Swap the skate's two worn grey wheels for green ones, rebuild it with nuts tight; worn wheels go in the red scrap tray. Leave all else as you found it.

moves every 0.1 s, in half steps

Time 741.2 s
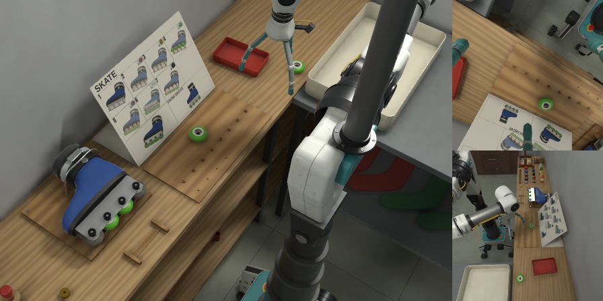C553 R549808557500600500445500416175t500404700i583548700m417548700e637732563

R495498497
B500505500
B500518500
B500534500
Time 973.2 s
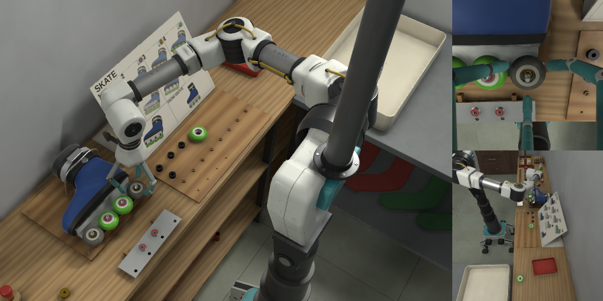C553 R450851480500600500590500544061t500463700i532518699m468518699e519759533

R501532498
R501522498
hold
R499500497
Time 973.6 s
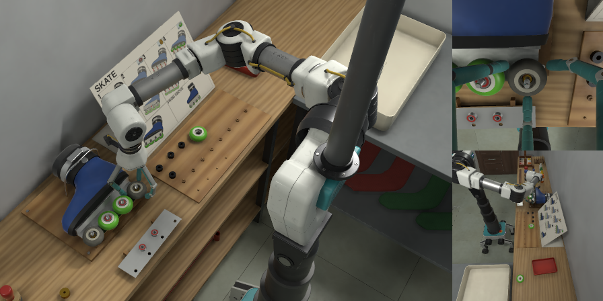C553 R451855480500600500590500544061t500463700i532518699m468518699e519762533

Rt500503500i498499500m502499500
Rt500505500i496498500m504498500
Rt500505500m504498500
Rt500505500i496498500m504498500
Rt500502500i498499500m502499500
Rt500506498i492495498m508495498
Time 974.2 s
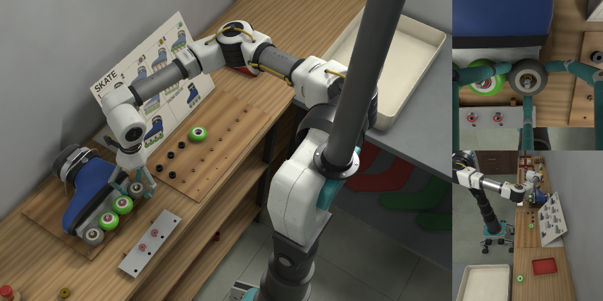C553 R450855480500600500590500544055t500467700i529517700m470518700e519762533

Rt500510497i487492496m513492496
Rt500511497i485491496m515491496
hold
hold
R502482497
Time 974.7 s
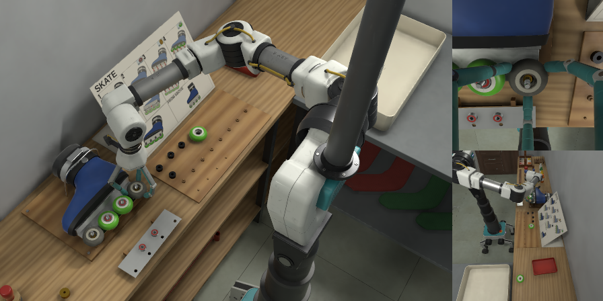C553 R450855480500600500590500544052t500468699i529516699m471517699e519762533

R500466496i486492497
R499450497
R501444498
R503440499501500498500
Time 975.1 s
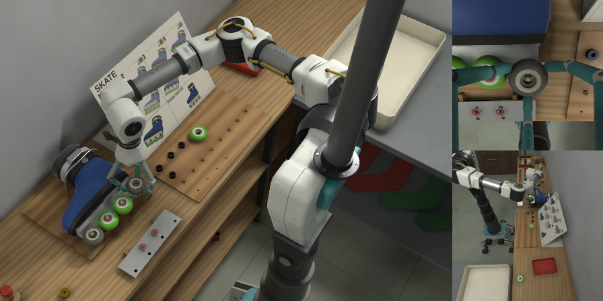C553 R450849480499600500590501544053t500469699i529516699m471517699e519758534

R505442503
R519456530
R539474563503500499500
R558488598503498499500
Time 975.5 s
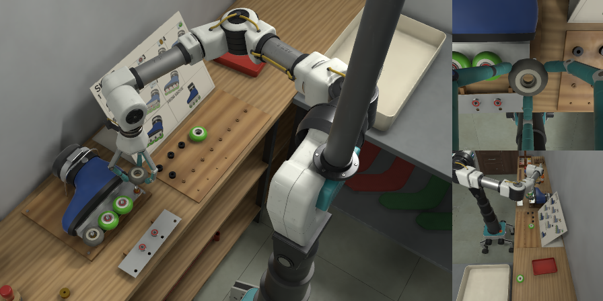C553 R453841484500600501590500544053t500469699i529516699m471517699e523754538

R572496618503498502500
R575496627
R576496630504498500500e612480558
R574496629e613482549
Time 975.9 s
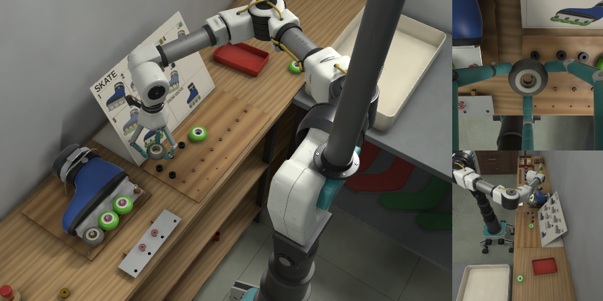C553 R465840506499600502589500545052t500469699i529516699m471517699e542752549

R574498629504496498500i485493496e611482541
R575498627503496499500e617488535
R575498627504496500500e612488528
R575496627e609490521
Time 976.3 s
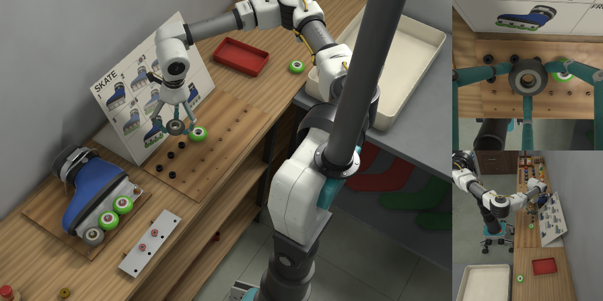C553 R478840530498600504588500547052t500469699i528517699m471517699e561749556

R576496630504498500500e607486516
R576498630504498500500
R574498629504498500500
R575496627504498500500
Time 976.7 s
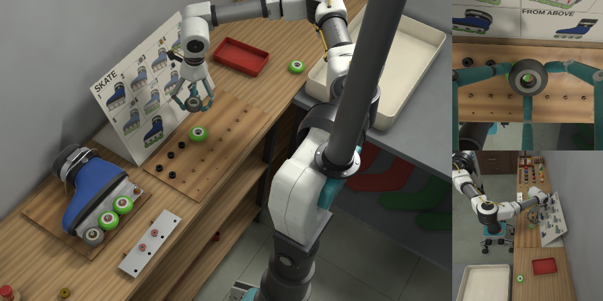C553 R491840553498600506588499548052t500469699i528517699m471517699e578747558

R574496629504498500500
R576496630504498500500
R576496630504498500500
R577496628504498500500
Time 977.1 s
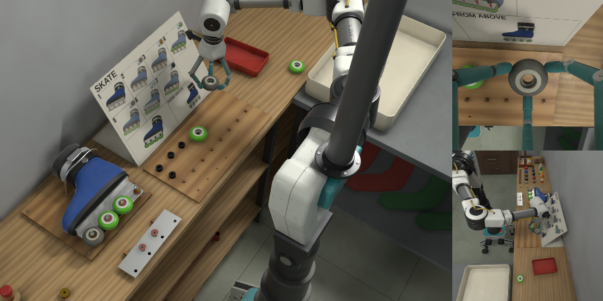C553 R504840576498600508587498549052t500469699i528517699m471517699e591746558

R575496627504498500500
R575496627504498500500e534496495
R574496629504498500500e521498496
R565496632504498500500e500500500
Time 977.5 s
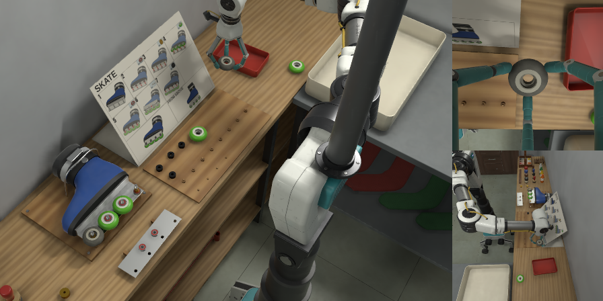C553 R516840599497600509586498550052t500469699i528517699m471517699e598746557

R555496638504498500500
R537502641
R522512637
R510540611504498500500m516493496
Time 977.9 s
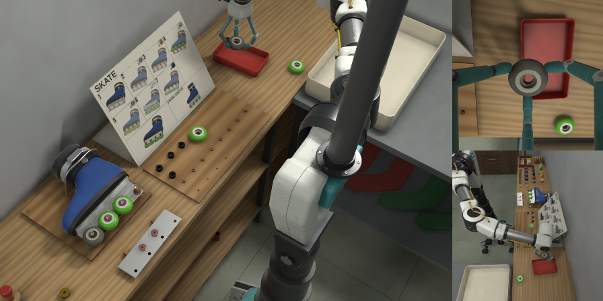C553 R524841625497599510586498551052t500469699i528517699m471517699e590748558

R505568578
R501574540
R501562514
R500536500m514492496
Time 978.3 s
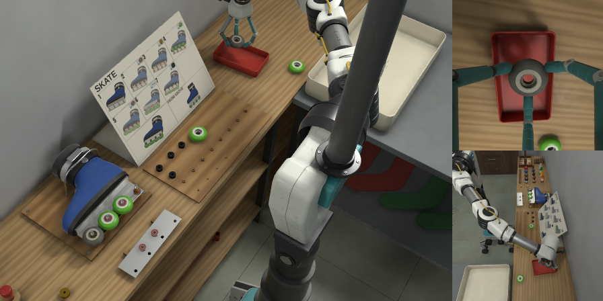C553 R524853636497599511586497552052t500469699i528517699m472518699e578755557

hold
R501500494503500502500
hold
hold
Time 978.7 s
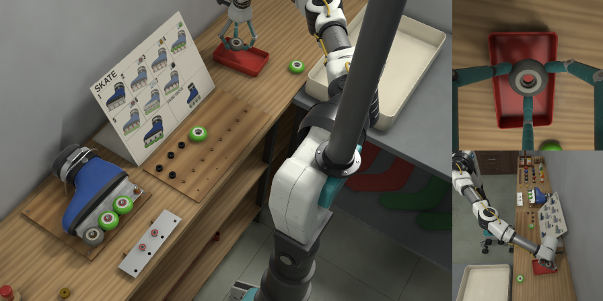C553 R524855636496599512586497552052t500469699i528517699m471517699e578756557

R500494496500500500500
hold
hold
hold
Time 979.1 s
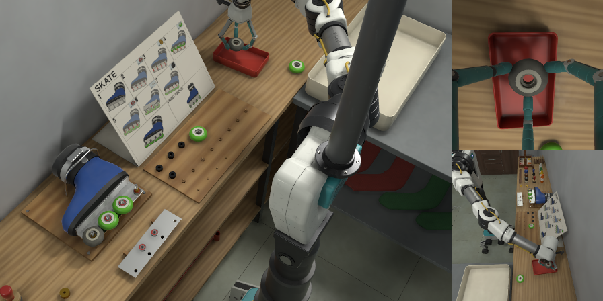C553 R524855636496599512586497552052t500469699i528517699m471517699e578756557

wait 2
R501494494
R500494493
hold
R501494494m515491496
R501494494
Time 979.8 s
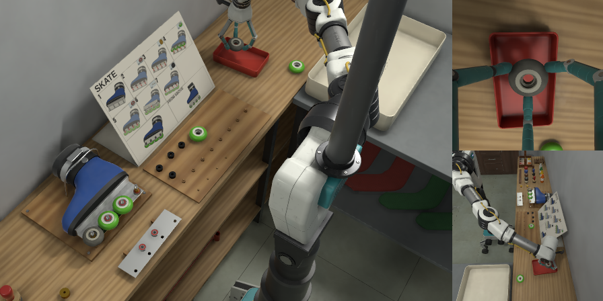C553 R524855635496599512585497552052t500469699i528517699m471517699e578756557

hold
hold
R497508493497498501500
R494522494496498500500
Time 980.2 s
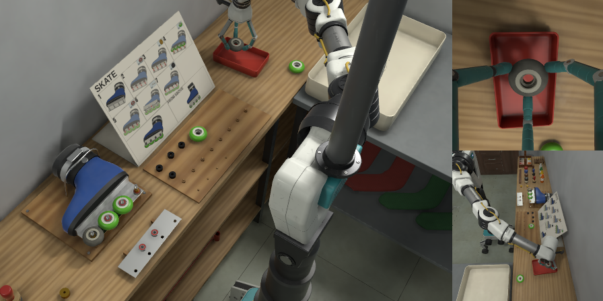C553 R524856635496599511585498552052t500469699i528517699m471517699e578756557

R494540494
R497546493
R501544494
R501536494t500507499i489494497m512494497
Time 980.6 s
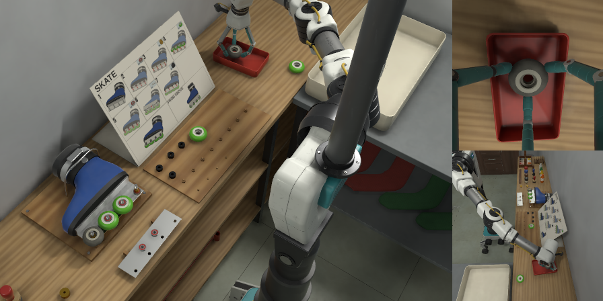C553 R523864635496599510585498553052t500469699i528517699m471517699e572762555

R501520494t500502499i496498499m504498499
R501508494t500499500i501500500m499500500
Rt500499500i501501500m499500500
R501494494500500500500t500498500i501501500m499501500
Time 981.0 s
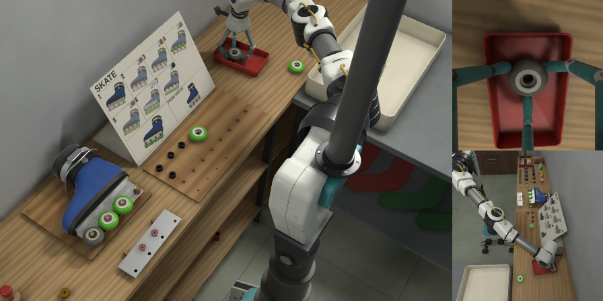C553 R523867635496599510585498553056t500467699i530518699m469518699e570764554

R500494493t500498500i502501500m498501500
Rt500495500i503502500m496502500
Ri503502500
Rm498501500
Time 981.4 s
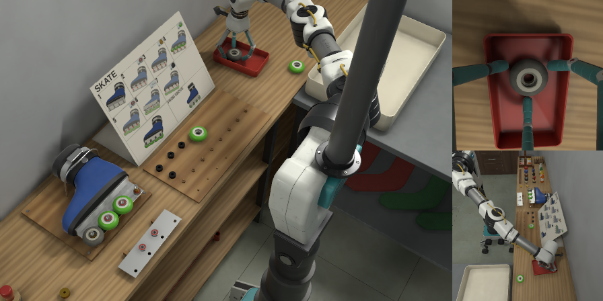C553 R523867635496599509585498553065t500462699i534520699m466520699e569764554

Ri502500500
Rt500499500
hold
hold
hold
Rt500500501
R502494492
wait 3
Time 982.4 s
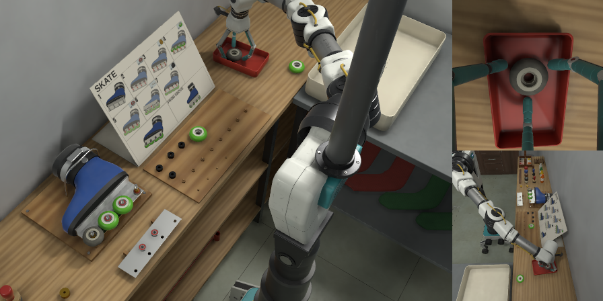C553 R523867635496599510585498553066t500461700i534519699m466520699e570764554

R501476494
R501454494t500497500i502502501m498501501
R501426494t500496500i504502501m496502501
R510410492i503502500m497502500
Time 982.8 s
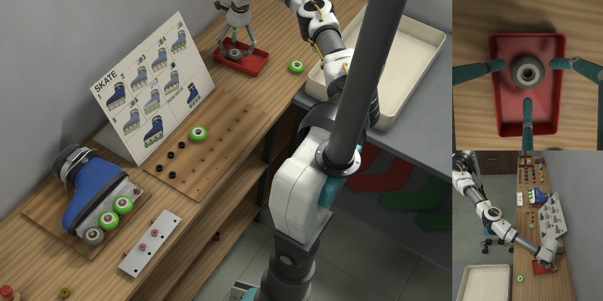C553 R523859635496599510585498553072t500458700i537521700m463521700e573760556

R536412487498502499500
R571428479494504499500
R610454473494506499500
R633476468494506499500
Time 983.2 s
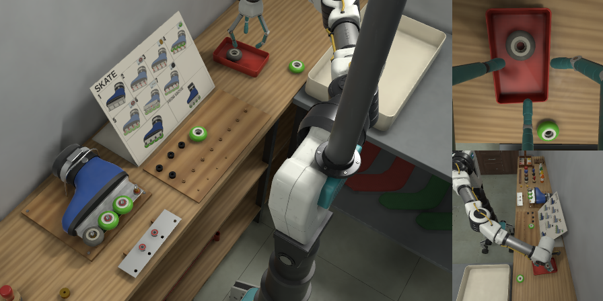C553 R536848632497600508586498551074t500457700i538522699m462522699e588752557

R646490467494506499500
R649496466491506499500
R649496466491506499500
R645500464492506498500
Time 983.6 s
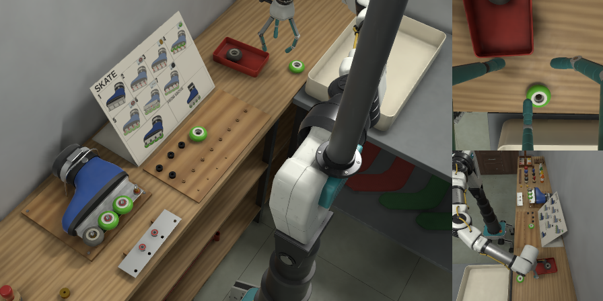C553 R562848627498600504588500547074t500457700i538522699m462522699e610748554

R629520468492506498500
R604544474494506499500
R564556483494504499500
R531552491497504498500
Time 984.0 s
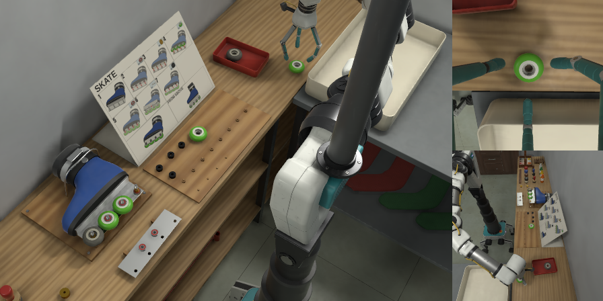C553 R579855623499600500589500545074t500457700i538522699m462522699e620747550

R510532495
R502514497
hold
hold
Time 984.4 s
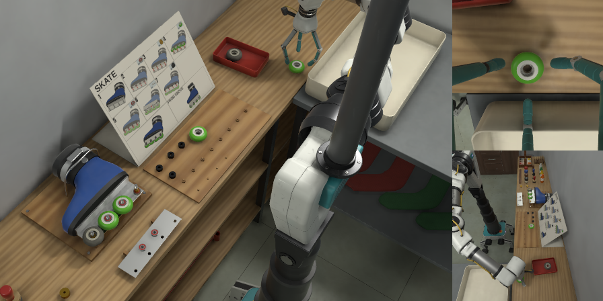C553 R580859623500600500590500544074t500457700i538522699m462522699e619748550

hold
hold
R498496496
R497498498
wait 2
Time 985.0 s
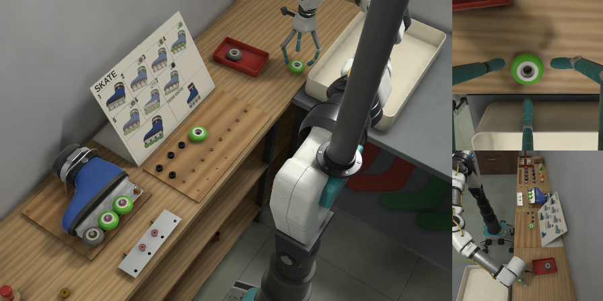C553 R579859624500600500590500544074t500457700i538522699m462522699e618749550

hold
R500508496
R501520494
R501532494
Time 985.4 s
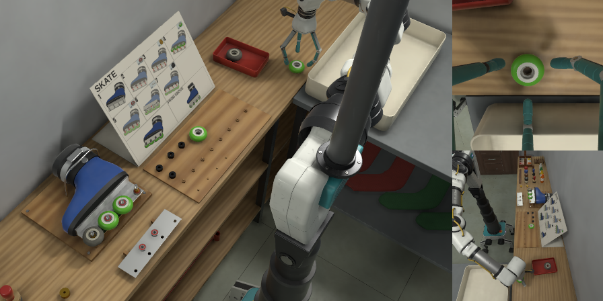C553 R579861623500600500590500544074t500457700i538522699m462522699e617749551

R500534496
R502532497
R501528494
R501518494
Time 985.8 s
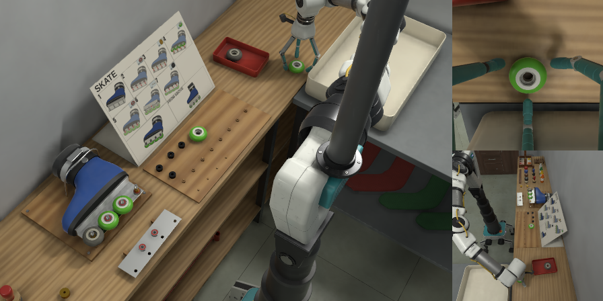C553 R579867623500600500590500544074t500457700i538522699m463522699e615752551

hold
hold
Rt500503500i498499500m502498500
Rt500505500i496497500m504497500
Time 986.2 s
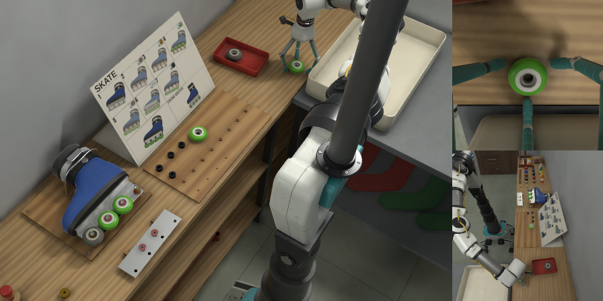C553 R579868623500600500590500544071t500459700i537521699m464521699e615753551

Rt500505500
R499496497t500505500i496497500m504498500
Rt500506500i496498500m504498500
Rt500506500i496498500m504498500
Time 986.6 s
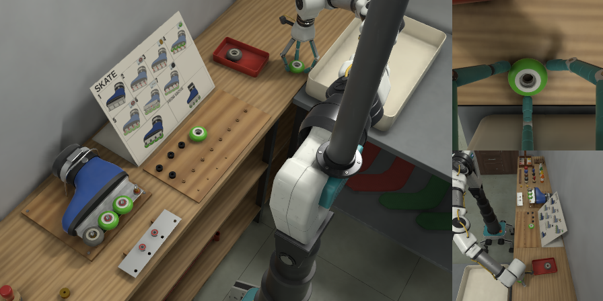C553 R579868623500600500590500544058t500466700i531518700m469518699e615753551

Rt500506500i496498500m504498500
R500496496t500506500i496498500m504498500
Rt500502499i498499499m502499499
Rt500506498i492495498m508495498
Rt500510497i487492497m513492497
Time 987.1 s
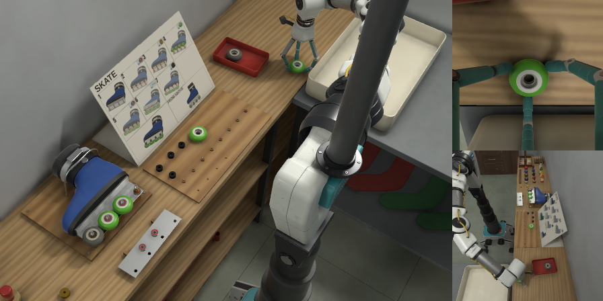C553 R579868623500600500590500544053t500470699i530517699m470518699e615753551

Rt500512497i485491496m515491496
hold
Rt500510498
Rm514491497
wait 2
R500478496
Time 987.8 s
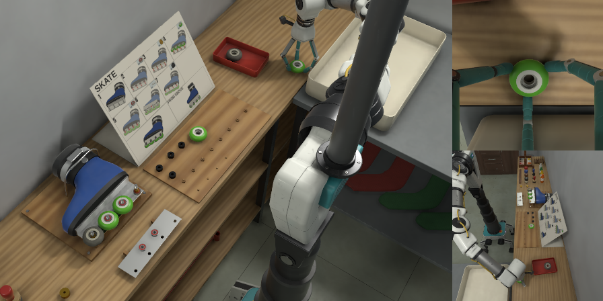C553 R579868623500600500590500544052t500470699i529517699m471517699e615753551

R500460496
R500440496
R500428496
R498404496
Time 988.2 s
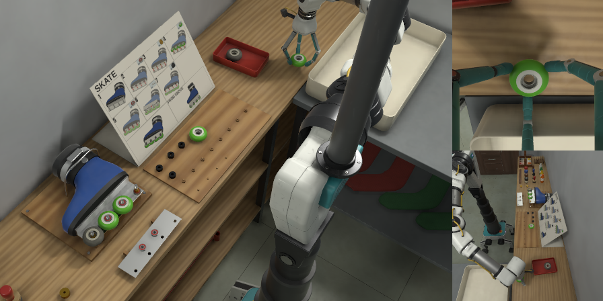C553 R579859623500600500590500544052t500470699i529517699m471517699e618749550

R493388489
R472392462
R444412434
R418446407
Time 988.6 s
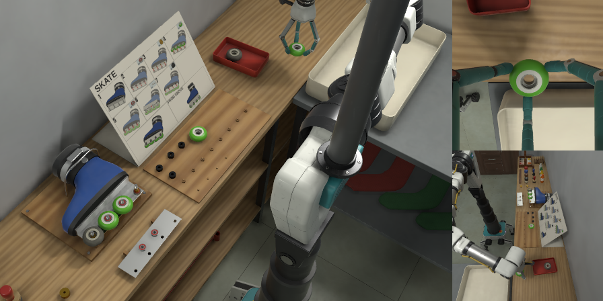C553 R573842617500600501590500544052t500470699i529517699m471517699e625743548

R405474394
R401492389
R399496388
R400496386
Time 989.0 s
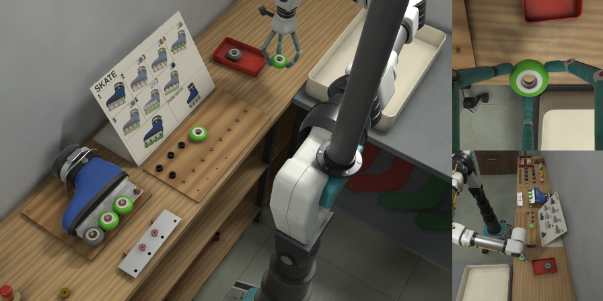C553 R556840598500600501590500544052t500470699i529517699m471517699e627742547

R399496385
R400496386i486492497m515492497
R399496385e459510522
R400498386e451508524
